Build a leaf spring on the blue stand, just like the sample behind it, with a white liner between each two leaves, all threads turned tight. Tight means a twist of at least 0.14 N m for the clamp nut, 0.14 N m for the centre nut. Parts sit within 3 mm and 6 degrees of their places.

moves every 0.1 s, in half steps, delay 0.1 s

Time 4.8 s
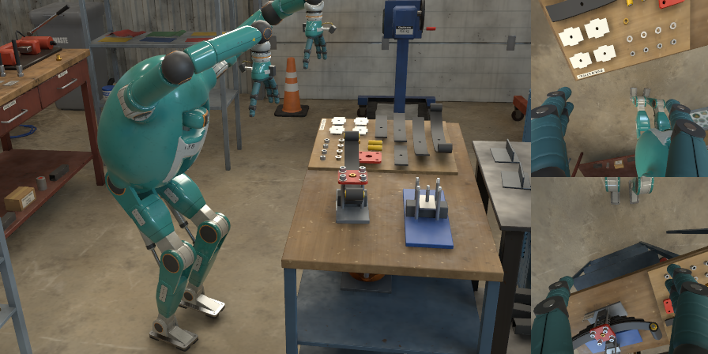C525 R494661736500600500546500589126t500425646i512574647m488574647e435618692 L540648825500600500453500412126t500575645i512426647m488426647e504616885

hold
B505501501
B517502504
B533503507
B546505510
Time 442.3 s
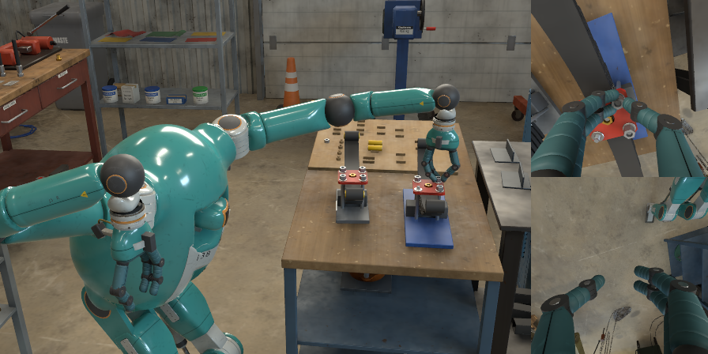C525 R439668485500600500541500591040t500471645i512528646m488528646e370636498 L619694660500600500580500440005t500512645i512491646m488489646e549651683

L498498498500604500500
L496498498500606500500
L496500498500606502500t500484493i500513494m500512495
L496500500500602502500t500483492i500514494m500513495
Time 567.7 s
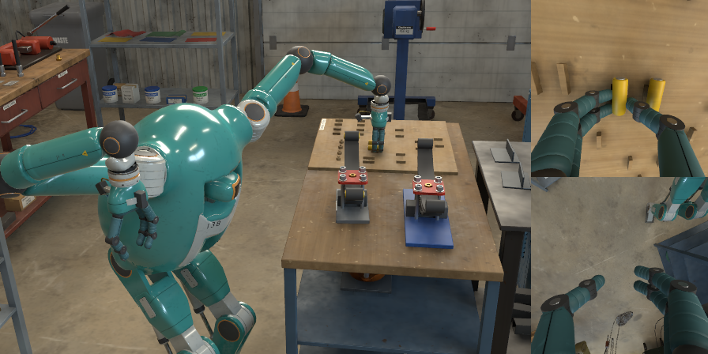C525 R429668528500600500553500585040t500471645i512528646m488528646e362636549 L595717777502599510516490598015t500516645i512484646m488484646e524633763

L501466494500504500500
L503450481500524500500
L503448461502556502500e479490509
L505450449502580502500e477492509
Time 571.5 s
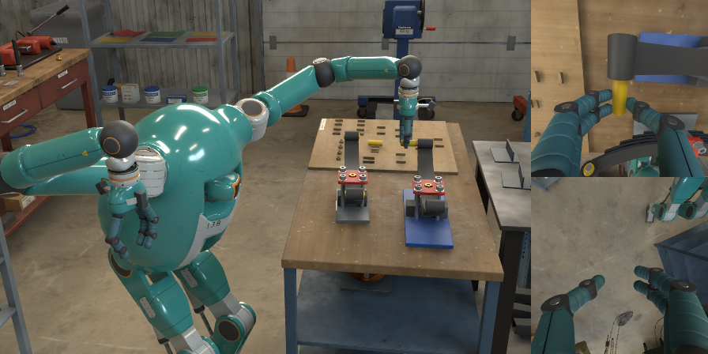C525 R429668528500600500553500585040t500471645i512528646m488528646e362635550 L604686710501600500484500401015t500516645i512484646m488484646e543641751

L510500497
L510500499
L512498498
L510498499
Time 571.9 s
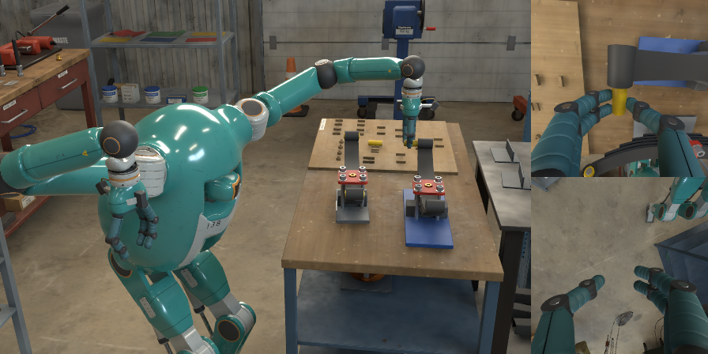C525 R429668528500600500553500585040t500471645i512528646m488528646e362635550 L607686709501600500484500401015t500516645i512484646m488484646e545642749

L504500499
hold
hold
hold
Li500496500
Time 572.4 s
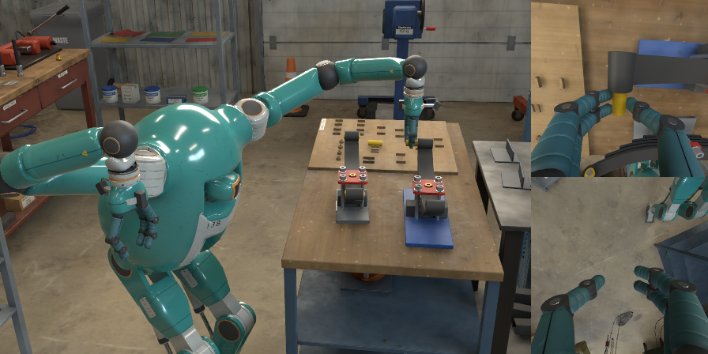C525 R429668528500600500553500585040t500471645i512528646m488528646e362635550 L608686709501600500484500401015t500516645i512484646m488484646e546643748

Li500497499
Li500497499m500508498
Li500496500
Li500495501
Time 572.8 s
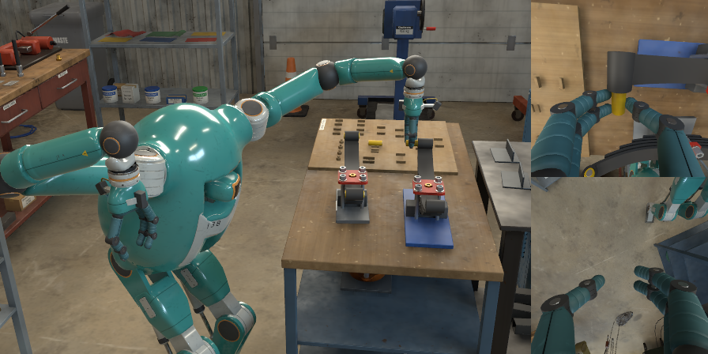C525 R429668528500600500553500585040t500471645i512528646m488528646e362635550 L608686709501600500484500401016t500515645i512481646m488483647e546643748

Li500494501
Li500494501
hold
hold
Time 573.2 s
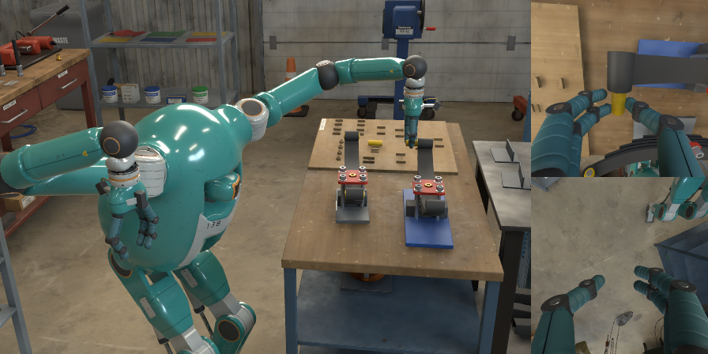C525 R429668528500600500553500585040t500471645i512528646m488528646e362635550 L608686709501600500484500401019t500515645i512474647m488483647e546643748

L502500502
L506500501
L510500501
L510500501
L510500501
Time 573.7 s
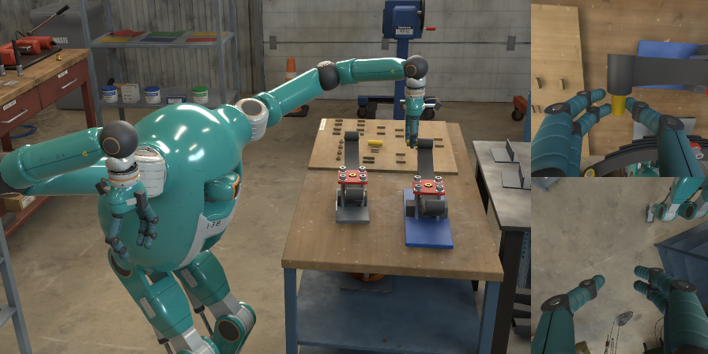C525 R429668528500600500553500585040t500471645i512528646m488528646e362635550 L609686709501600500484500401020t500515645i512473647m488483647e546643747

L510500501
L508500501
hold
hold
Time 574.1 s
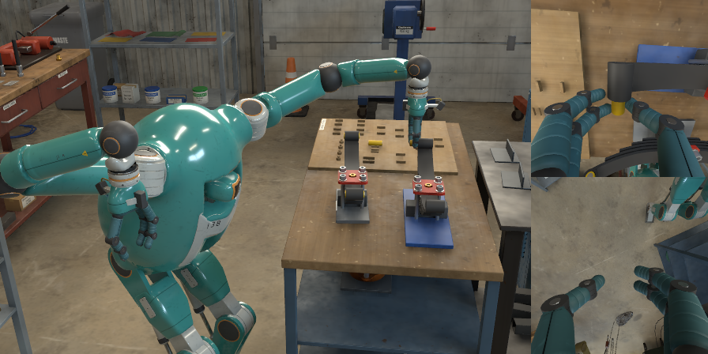C525 R429668528500600500553500585040t500471645i512528646m488528646e362635550 L611686708501600500483500401020t500515645i512473647m488483647e548644746

hold
Lt500495499i500498500m500505499
Lt500501500i500499500m500501500
Lt500502500i500499500m500499500
Lt500502500i500498500m500497500
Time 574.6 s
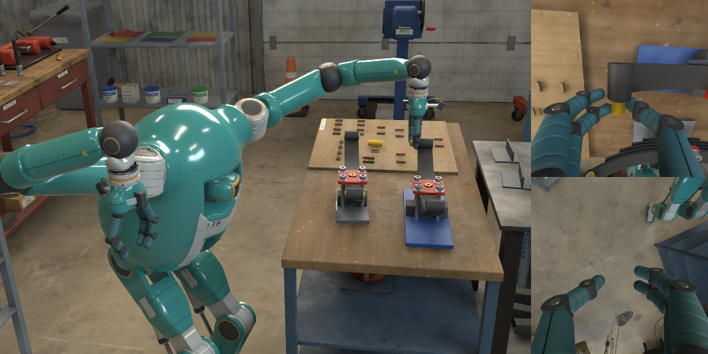C525 R429668528500600500553500585040t500471645i512528646m488528646e362635550 L611686709501600500483500401022t500516646i512472647m488483647e548644746

Lt500503500i500496500m500496500
Lt500508500m500493500
Lt500508499i500500499m500495499
Li500503499
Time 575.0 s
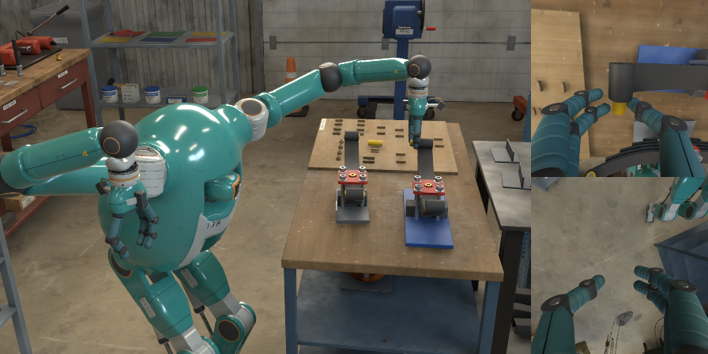C525 R429668528500600500553500585040t500471645i512528646m488528646e362635550 L611686709501600500484500401030t500521646i512469647m488479647e548644746

Lt500502500i500506500
Li500506500
Lt500499500
Lt500499500
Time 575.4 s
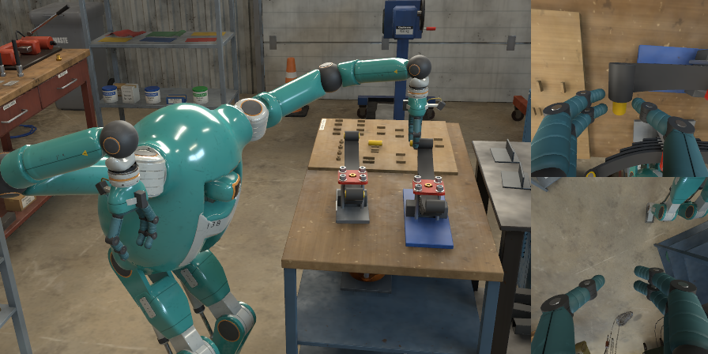C525 R429668528500600500553500585040t500471645i512528646m488528646e362635550 L611686709501600500484500401035t500526645i512473646m488476646e548644746

hold
hold
L488500502
L476500503
L469500506
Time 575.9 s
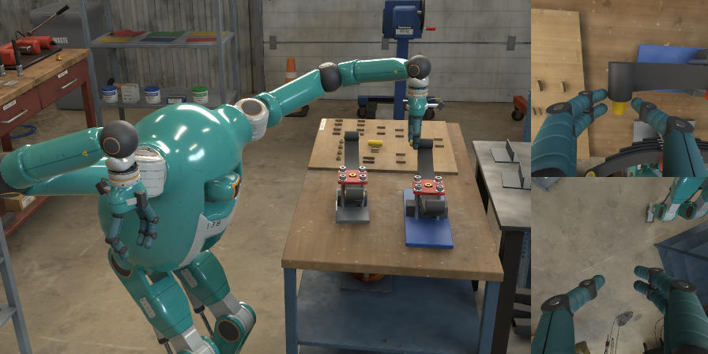C525 R429668528500600500553500585040t500471645i512528646m488528646e362635550 L610686709501600500484500401033t500525645i512475646m488476646e547644747

L471500510
L482500519
L494502529
L502502526
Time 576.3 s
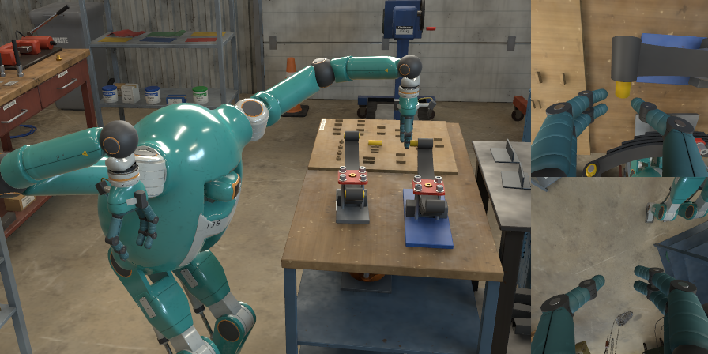C525 R429668528500600500553500585040t500471645i512528646m488528646e362635550 L604686711502600500484500401033t500525645i512475646m488476646e542641751

L503500520
L502500512
hold
hold
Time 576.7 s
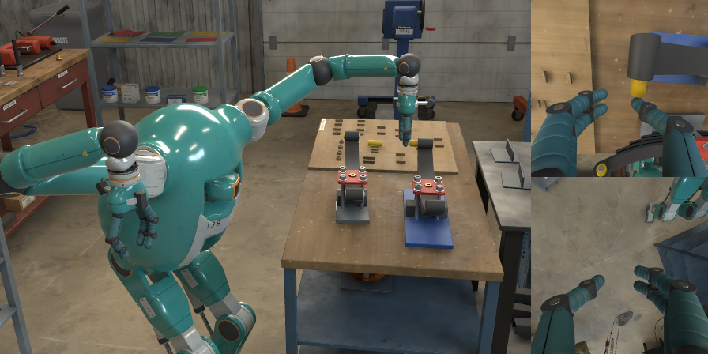C525 R429668528500600500553500585040t500471645i512528646m488528646e362635550 L605686716501600500484500401033t500525645i512475646m488476646e541640753

hold
L502500500
L506500499
L510498499
L510500499
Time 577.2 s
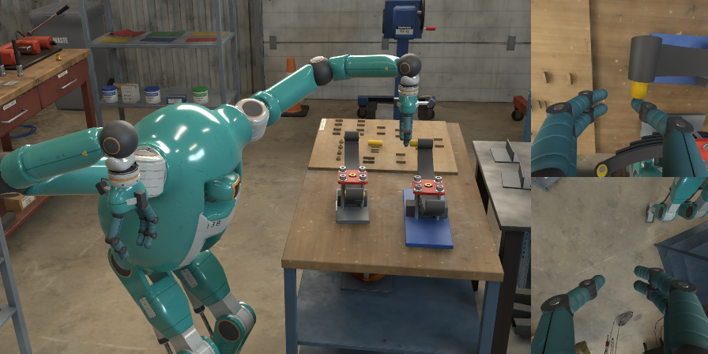C525 R429668528500600500553500585040t500471645i512528646m488528646e362635550 L606686716501600500484500401033t500525645i512475646m488476646e541641753

L510500497
L510500497
L510500499502500500500
L510500499
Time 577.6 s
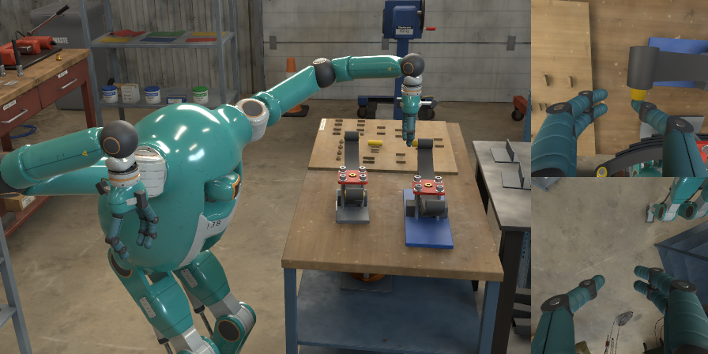C525 R429668528500600500553500585040t500471645i512528646m488528646e362635550 L608686715501600500484500401033t500525645i512475646m488476646e543642751

L510500499
L510500499
L510500499
L510500499
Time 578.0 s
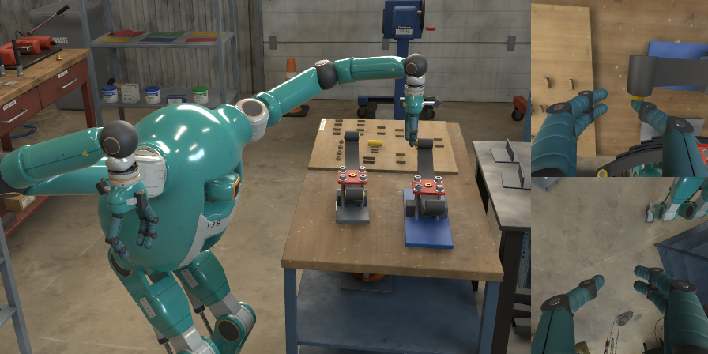C525 R429668528500600500553500585040t500471645i512528646m488528646e362635550 L610686715501600501484501401033t500525645i512475646m488476646e545643749

L508500499
hold
hold
hold
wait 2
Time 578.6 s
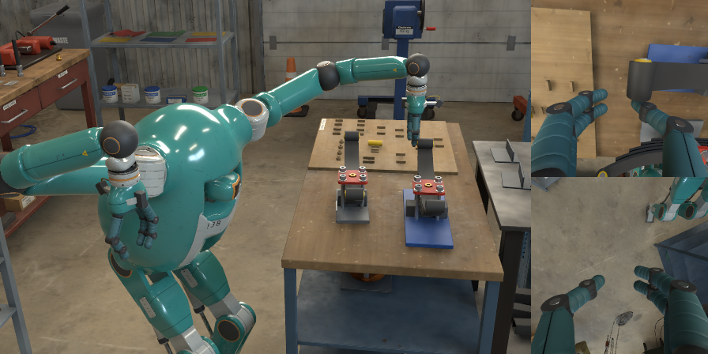C525 R429668528500600500553500585040t500471645i512528646m488528646e362635550 L611686715501600501484501401033t500525645i512475646m488476646e546643748

L490482501
L479464509
L475460540
L478468574
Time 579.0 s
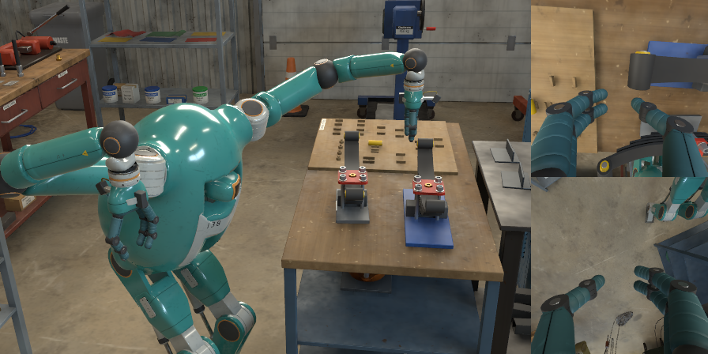C525 R429668528500600500553500585040t500471645i512528646m488528646e362635550 L608681717502600501484501401033t500525645i512475646m488476646e544642749

L476490602
L474512619
L473524623
L473530621
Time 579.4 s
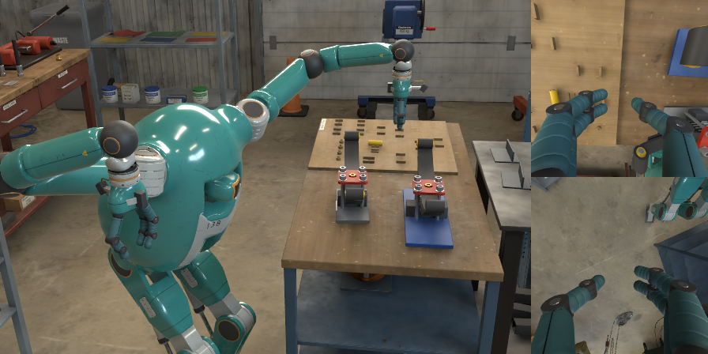C525 R429668528500600500553500585040t500471645i512528646m488528646e362635550 L603680739501600500484501401033t500525645i512475646m488476646e533636758

L473534621500500502500e455484523
L473536621
L474542617
L474546615
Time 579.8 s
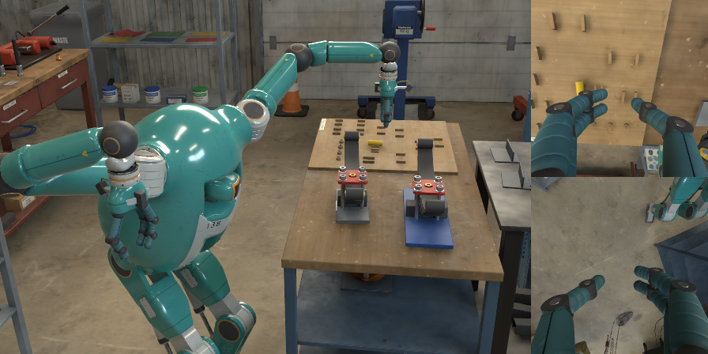C525 R429668528500600500553500585040t500471645i512528646m488528646e362636550 L597688765500600500484500401033t500525645i512475646m488476646e523631763

L476548602
L480548588
L485546567
L489544548
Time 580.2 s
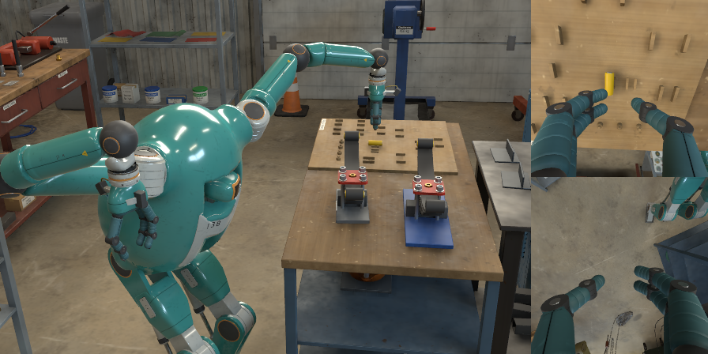C525 R429668528500600500553500585040t500471645i512528646m488528646e362636550 L593699786500600499484499401033t500525645i512475646m488476646e522632764

L492536529
L496526515
hold
L500504500
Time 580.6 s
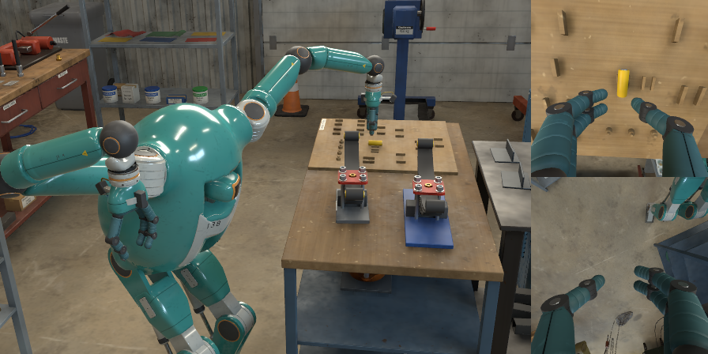C525 R429668528500600500553500585040t500471645i512528646m488528646e362636550 L591706792500600499484499401033t500525645i512475646m488476646e523634764

hold
hold
hold
L503518493500500502500t500498500i500501500m500501500
L507538489t500492498i500505499m500506499
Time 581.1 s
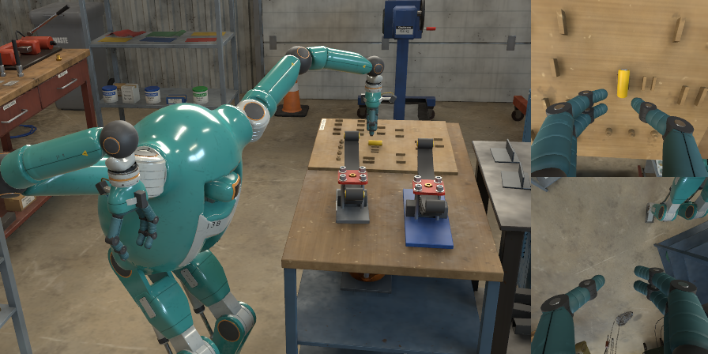C525 R429668528500600500553500585040t500471645i512528646m488528646e362636549 L591707792500600500484500401033t500525645i512475646m488476646e524634764

L507544491t500498500i500501500m500501500
L503540495502502500500t500492498i500506499m500506499
L500530498t500502501i500500501m500500501
L498520500500500500500
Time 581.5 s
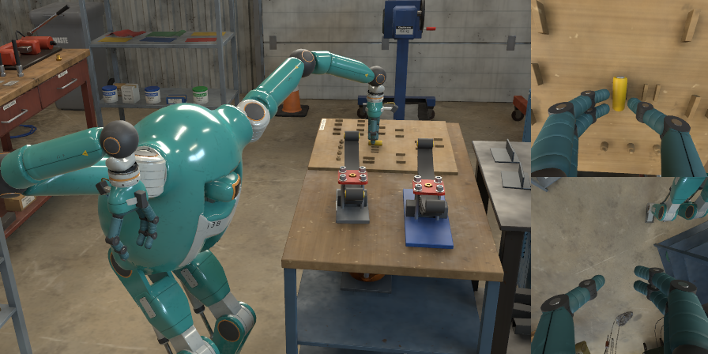C525 R429668528500600500553500585040t500471645i512528646m488528646e362636549 L592716790499600500483500401022t500519644i512479646m488480646e526636763

L500510500
hold
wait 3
Lt500495500i500506500m500506500
hold
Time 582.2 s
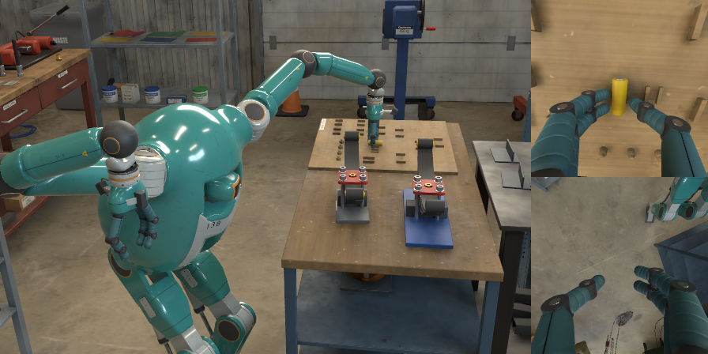C525 R429668528500600500553500585040t500471645i512528646m488528646e362636549 L592718790499600500483500401027t500522645i512478647m488479647e527637763

Lt500495500i500506500m500506500
Lt500495500i500503500m500501500
Lt500498499i500502499m500503499
Lt500495498i500505498m500506498
